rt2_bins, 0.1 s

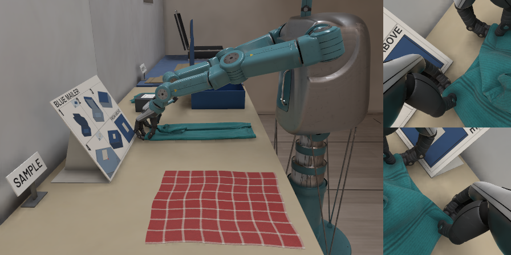R 693 -78 14, -5 0 -100, 97 25 -5, 4, tips 17 42 119, 20 59 122, 5 63 123. L 691 65 14, -4 1 -100, -96 27 4, 5, tips 17 -41 120, 20 -58 122, 4 -65 123. Base. Camera 451 1318 503, 4 -94 -34, -100 -4 -2

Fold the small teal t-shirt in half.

0 128 128 128 128 128 128 255 128 125 129 128 130 129 128 128 129 128 128 128 128 128 128 255 128 131 129 128 127 129 128 128 128 128 128 128
